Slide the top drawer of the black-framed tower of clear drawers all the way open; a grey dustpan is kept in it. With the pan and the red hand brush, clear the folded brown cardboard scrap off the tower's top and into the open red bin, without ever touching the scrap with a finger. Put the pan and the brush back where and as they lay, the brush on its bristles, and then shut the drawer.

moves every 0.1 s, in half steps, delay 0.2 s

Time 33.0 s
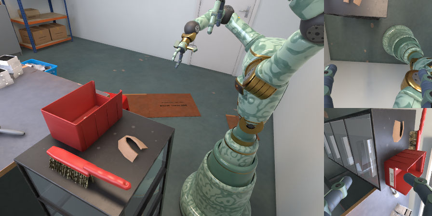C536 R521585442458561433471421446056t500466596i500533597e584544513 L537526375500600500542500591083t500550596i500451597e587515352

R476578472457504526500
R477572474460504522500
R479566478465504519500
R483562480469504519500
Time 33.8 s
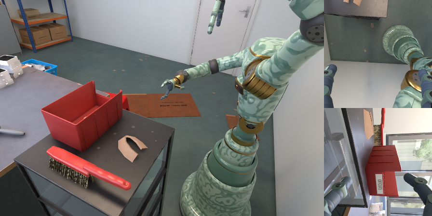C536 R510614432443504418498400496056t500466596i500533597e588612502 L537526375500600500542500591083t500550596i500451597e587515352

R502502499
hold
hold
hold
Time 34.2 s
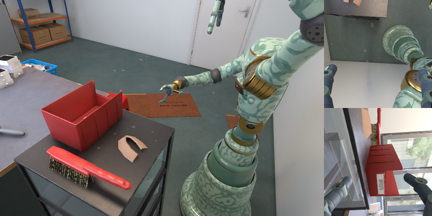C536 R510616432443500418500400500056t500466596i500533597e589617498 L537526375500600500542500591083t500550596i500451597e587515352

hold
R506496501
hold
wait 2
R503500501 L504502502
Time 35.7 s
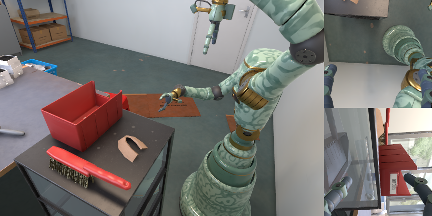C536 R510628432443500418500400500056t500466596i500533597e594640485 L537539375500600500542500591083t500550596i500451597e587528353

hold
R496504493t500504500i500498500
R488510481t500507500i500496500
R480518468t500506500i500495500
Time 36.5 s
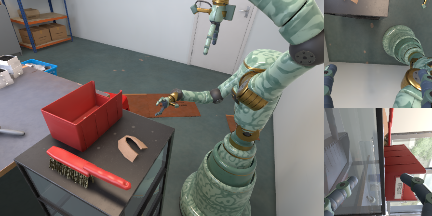C536 R504633424443500418500400500045t500472596i500528597e588638475 L537539375500600500542500591083t500550596i500451597e587527353

R478506469t500505500i500495500
R482500471t500505500i500495500
R484498474t500505500i500495500
R487498480t500505500i500495500
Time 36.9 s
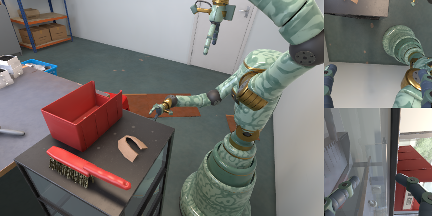C536 R498635415443500418500400500035t500476596i500522597e583635468 L537539375500600500542500591083t500550596i500451597e587527353

R492498486t500505500i500495500
R498498492t500505500i500494500
Rt500505500i500494500
Rt500505500i500499500
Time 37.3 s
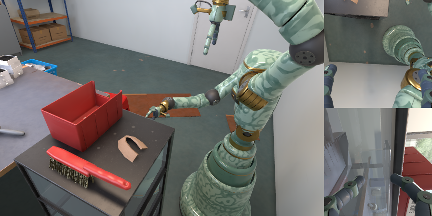C536 R495636411443500418500400500024t500482596i500517597e581632464 L537539375500600500542500591083t500550596i500451597e587527353

Rt500505500
Rt500505500i500500499
Rt500508497i500484494
Rt500522486i500463475
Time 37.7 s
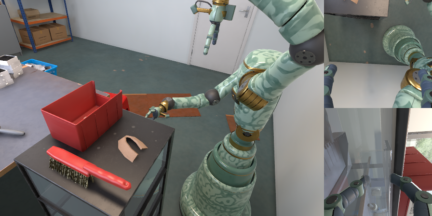C536 R495636411443500418500400500018t500488597i500517597e581632464 L537539375500600500542500591083t500550596i500451597e587527353

Rt500531472i500457453
Rt500532468i500459447
Ri500459449
Rt500529472i500459451
Rt500528474i500458453
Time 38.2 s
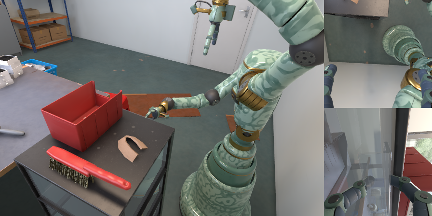C536 R495635410443499418501400500010t500493593i500514594e580632464 L537539374500600500542500591083t500550596i500451597e588527353

R504498507502500499500t500528475
hold
R505498509
R508498514
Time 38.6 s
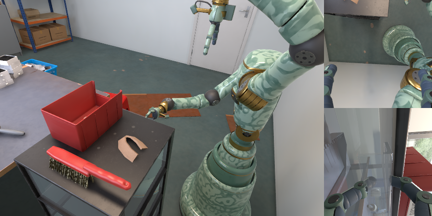C536 R495635410443498418501400501010t500493593i500514594e580632463 L537539375500600500542500591083t500550596i500451597e588527353

R512498523
R521498541
R528498558
R535498572
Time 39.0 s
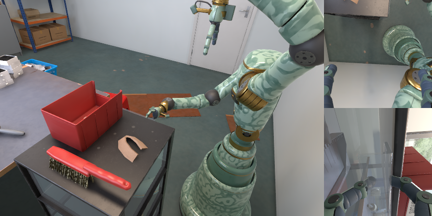C536 R496635413443498418501400502010t500493593i500514594e583634466 L537539375500600500542500591083t500550596i500451597e588527353

R541498583
R544498590e541520571
R545498592e543514570
R545498592e543510563
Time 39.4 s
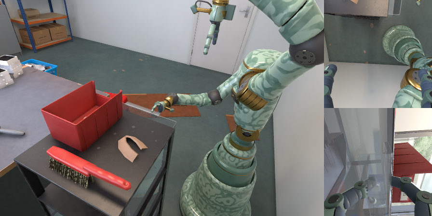C536 R503635428443498418501400501009t500493593i500514594e591640479 L537539375500600500542500591083t500550596i500451597e588527353

R545498592e544504557
R546498594e543502555
R546498594e542498554
R546498594
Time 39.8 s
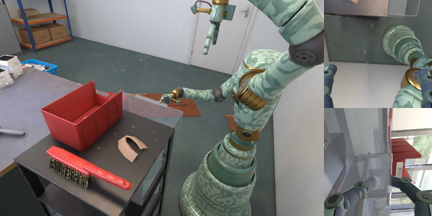C536 R512635447443498418501400501009t500493593i500514593e601642490 L537539375500600500542500591083t500550596i500451597e587527353

R544498590
R540498584t500528474i500458454
R536498574
R529498559
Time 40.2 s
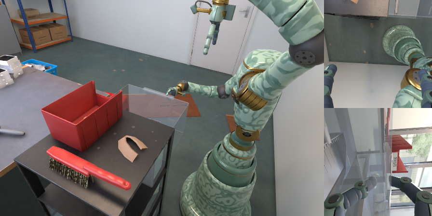C536 R521635466443498418501400501009t500494593i500514593e609641499 L537539375500600500542500591083t500550596i500451597e587527353

R524498546
R518498533
R512498523
R508498514
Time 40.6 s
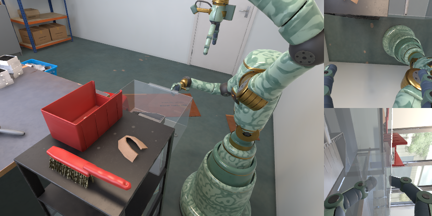C536 R526635477443498418501400502009t500494593i500513593e614640503 L537539375500600500542500591083t500550596i500451597e587527353

R508498514
hold
hold
R507500512503502498500
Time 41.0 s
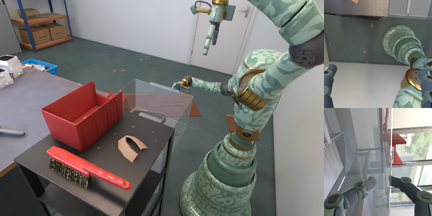C536 R527635479443498418501400502009t500493593i500513593e614640503 L537539374500600500542500591083t500550596i500451597e587527353

L504498502
hold
hold
R503498501500500500500
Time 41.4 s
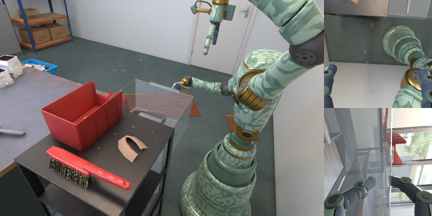C536 R527635479443498418501400502010t500493593i500513593e614640503 L537539374500600500542500591083t500550596i500451597e587527353

Rt500528473i500458455
hold
R505498504
R503498501500500500500
Rt500527475 L504498502
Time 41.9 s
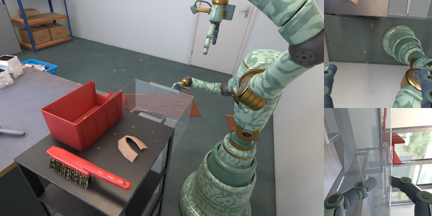C536 R527635478443496418501400504008t500494592i500513593e614640502 L537539375500600500542500591083t500550596i500451597e587527353

R503498501t500526477
hold
R503498501500500500500
hold
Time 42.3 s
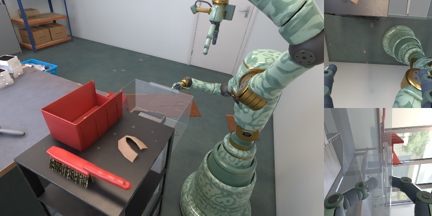C536 R527635478443495418502400505008t500495591i500514593e614640502 L537539375500600500542500591083t500550596i500451597e587527353

hold
hold
hold
Rt500514491i500467480 L492508498501498509500t500491500i500511500e494508490
Rt500499500i500490498 L485516498502496515500t500489502i500509503e489516479
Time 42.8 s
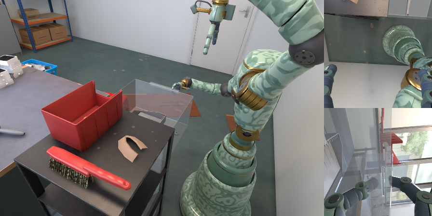C536 R527635478443493418503400506007t500496591i500513593e613641501 L537539375500600500542500591083t500550596i500451597e587527353

R502498499t500498500i500501500 L489510497502496511500t500478503i500534502e491514485
Rt500498499i500504500 L497502499t500499499i500502499
Rt500488502i500511501 Lt500503498i500495497
Rt500470504i500526502 Lt500506498i500489497
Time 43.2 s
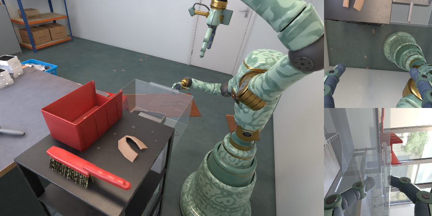C536 R527635478443494418502400506013t500492592i500515594e613641502 L534541374493600501540502592052t500533599i500470600e586530350

Rt500472503i500521502 Lt500493501i500512499
Rt500483501i500512501 Lt500472497i500541490
Rt500493500 L504498500t500501499i500497499
Rt500499500 L506498499
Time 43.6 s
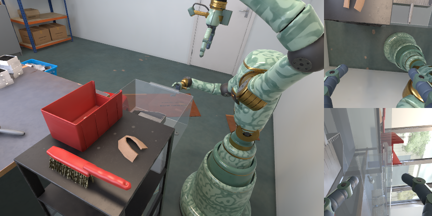C536 R527635478443495418502400505061t500465596i500536597e613640502 L534541375493600501540502592054t500534598i500470598e586530350

hold
hold
hold
Lt500501500
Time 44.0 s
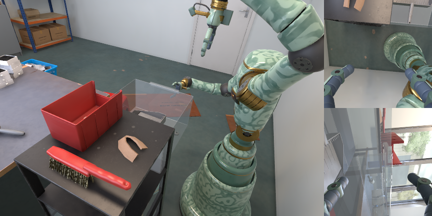C536 R527635478443495418502400505064t500462596i500537597e613640502 L535541374493600501540502592062t500537597i500464597e586530350

R505498509 L497504499500500504500
R512500523t500500501 L487512498500496512500e488516481
R519498535502500499500 L475524497502492522500e487528471
R522492540503500498500 L456538494505488535500
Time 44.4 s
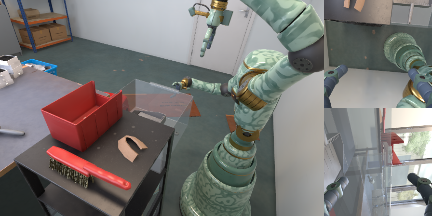C536 R527635480443495418502400505064t500462596i500537597e614640502 L534542374491600501540503592066t500539596i500462597e585532348

R520480537513498494500 L444548492506486544500
R514466527523498488500 L437554489504486549500
R507454515533496482500 L434556489505484551500
R504444502540494478500 L435556490505484551500
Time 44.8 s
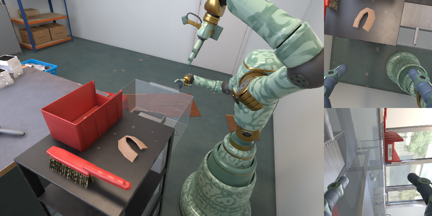C536 R531633488443503418498400498064t500462597i500537597e617636510 L522551373464593502529509595066t500539596i500462597e585540340

R500448488545496474500 L436558488505486551500
R495458473545496474500 L435560481504488549500
R492470460544496473500 L432562474503490547500
R489478451544496473500 L432564466503492547500
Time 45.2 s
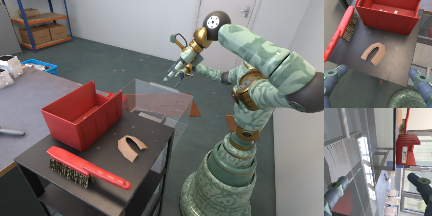C536 R531623487449537422482407467064t500462597i500537597e612624520 L507563370432574500514513598066t500539596i500462597e584551333

R486484443545494474500 L435566460502494546500
R486488438545494474500 L438564453502498541500
R484492435545496474500 L443562446502504534500
R480498430547496473500 L452560433501508525500
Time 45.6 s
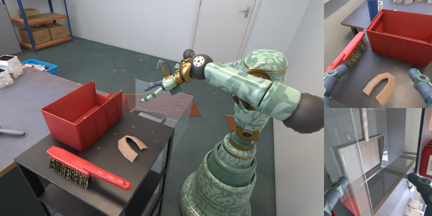C536 R529620478461566436469425442064t500462597i500537597e601617522 L494575364414551498505513599066t500539596i500462597e583558330

R476504423547496473500 L463556424502514515500
R476506419545496474500 L474550415503520505500
R478508426540496478500 L486538417502522496500
R485508441532496483500 L500520427504522491500
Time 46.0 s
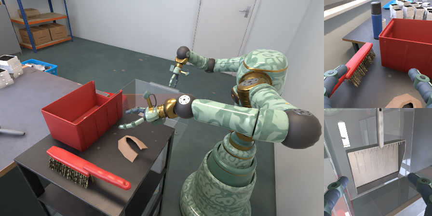C536 R524620463478590463459457419064t500462597i500537597e580607512 L482588351406533504509512599066t500539596i500462597e582566327

R488510453526496484500e456460440 L504508441504522488500e452416544
R488514458522496486500e465462444 L504506446503522486500
R492530456521498489500e472480440 L509512438505524481500
R494550456516498492500e481504442 L511512437506524480500
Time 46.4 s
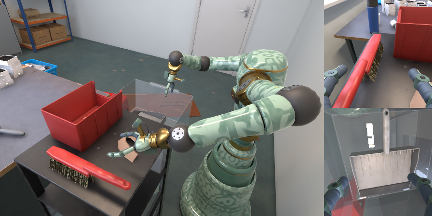C536 R519623449494599490457488410064t500462597i500537597e565596494 L480595333411540522527508596066t500539596i500462597e574550335

R499568468509500495500e494524459 L511508456504518483500
R504578479 L508502479502510492500
R507578484 L506498494
R508572486
